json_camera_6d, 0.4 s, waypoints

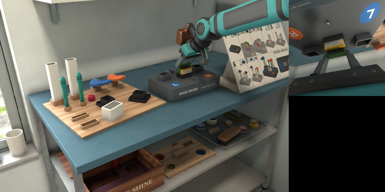R 174 -144 1154, -31 47 82, -86 24 -46, 55. Camera 471, -3 -91 -41
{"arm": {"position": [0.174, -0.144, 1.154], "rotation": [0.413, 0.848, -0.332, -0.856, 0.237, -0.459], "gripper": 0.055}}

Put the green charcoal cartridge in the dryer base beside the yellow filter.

{"arm": {"position": [0.174, -0.125, 1.163], "rotation": [0.413, 0.848, -0.333, -0.856, 0.237, -0.459], "gripper": 0.045}}
